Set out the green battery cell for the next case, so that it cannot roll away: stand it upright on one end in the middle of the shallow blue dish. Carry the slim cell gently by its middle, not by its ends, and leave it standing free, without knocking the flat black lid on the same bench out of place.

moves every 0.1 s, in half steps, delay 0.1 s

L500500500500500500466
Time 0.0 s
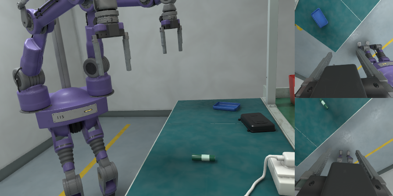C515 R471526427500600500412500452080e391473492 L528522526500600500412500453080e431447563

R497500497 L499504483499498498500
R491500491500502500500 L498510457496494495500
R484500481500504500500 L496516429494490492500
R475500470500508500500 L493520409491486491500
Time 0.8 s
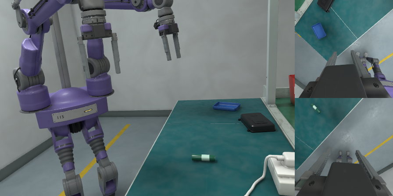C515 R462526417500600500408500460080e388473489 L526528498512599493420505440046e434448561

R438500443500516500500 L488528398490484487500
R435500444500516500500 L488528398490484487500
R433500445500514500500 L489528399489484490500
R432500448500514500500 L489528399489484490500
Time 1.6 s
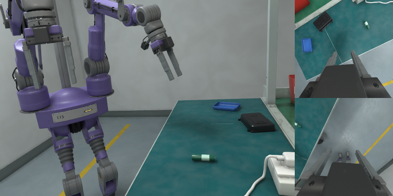C515 R435525394500600500402500481080e379472481 L521541453532593484439507421046e442453546

R464500479500506500500 L493538404490486489500
R476500487501504502500 L493540404490486487500
R488500492 L493542404490484487500
L495546408490484489500
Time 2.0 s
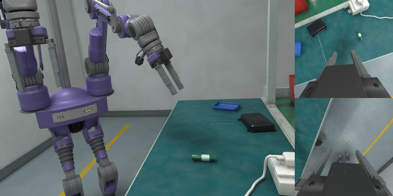C515 R428525390500600500401500485080e376473479 L520549432542589481449506414046e446461533

L496550409490484489500
R500500500 L499554412490484487500
L503562417490484487500
L509568423488484488500
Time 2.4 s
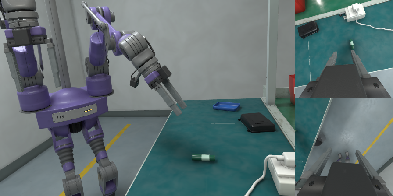C515 R427525390500600500401500485080e376473479 L520561413553583481461504408046e449474517

L513568439490486489500
L516564459491488491500
L514548478495492494500
L511528490497496497500
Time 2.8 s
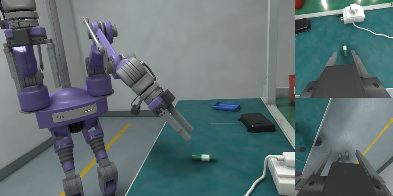C515 R427526390500600500401500485080e376473479 L523575401561577482470501404046e450491505

L505514497
L503504501499500498500
hold
L500500500500500500500
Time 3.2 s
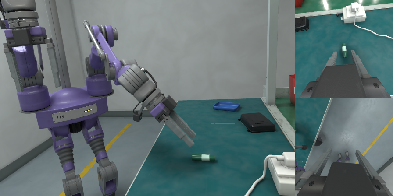C515 R427525390500600500401500485080e376473479 L524578401562576482471500404046e451494503

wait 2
L502504499
L511522495
L523542492
L529552491
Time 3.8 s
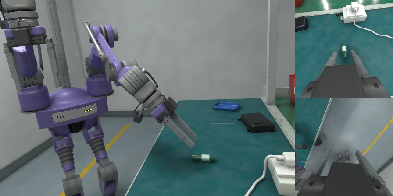C515 R427525390500600500401500485080e376473479 L525580400562577482472500404046e452496502

L527550492
L522538494
L514524496500500500470
L507514497
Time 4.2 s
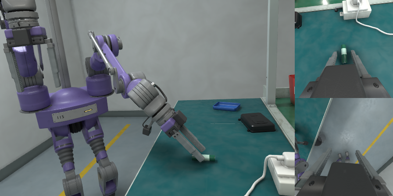C515 R427526390500600500401500485080e376473479 L531590399562577482472500404046e455506500

hold
L500502500
hold
hold
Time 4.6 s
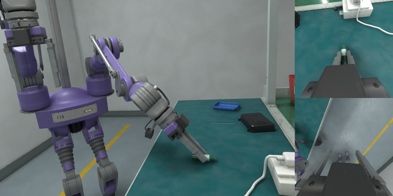C515 R427525390500600500401500485080e376473479 L532592398562577482472500404018e455508499

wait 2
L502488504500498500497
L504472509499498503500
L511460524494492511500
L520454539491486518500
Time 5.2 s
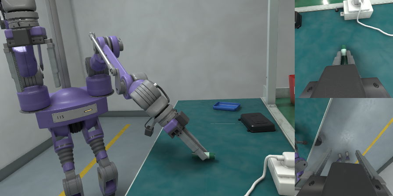C515 R427526390500600500401500485080e376473479 L532589399561577482472500404018e455506500

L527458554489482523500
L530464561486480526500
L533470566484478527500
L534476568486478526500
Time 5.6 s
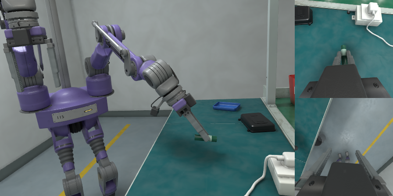C515 R427525390500600500401500485080e376473479 L537580410551584482486488402018e459494507

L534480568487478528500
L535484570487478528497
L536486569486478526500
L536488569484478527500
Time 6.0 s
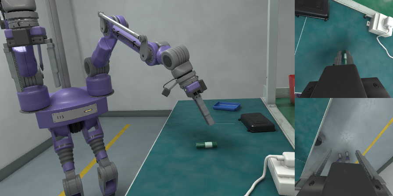C515 R427525390500600500401500485080e376473479 L544575425536591480506476403015e464485516

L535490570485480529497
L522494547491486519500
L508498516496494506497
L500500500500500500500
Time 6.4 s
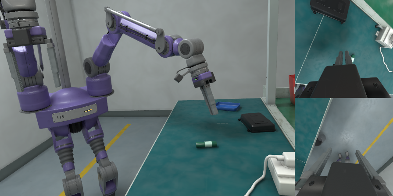C515 R427525390500600500401500485080e376473479 L551573438522594474525469408008e468480524

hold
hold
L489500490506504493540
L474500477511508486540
